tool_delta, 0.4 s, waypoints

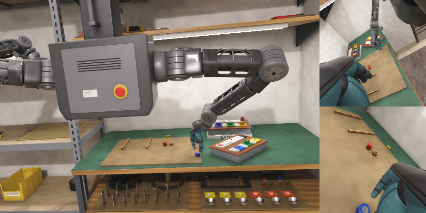R 147 485 1232, 1 100 0, -41 0 91, 23, tips 15 21 124, 15 74 126, 6 43 74, -10 40 66. L -538 119 1257, -1 100 2, -100 0 -6, 96, tips 15 12 123, 21 -106 124, 4 -106 125, -13 -107 122. Base. Camera 538, -2 21 98, 100 8 0

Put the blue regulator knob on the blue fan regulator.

R500500526500501500499t500500500i500499500m500500500r500500500 L500500500t500500500r500501500
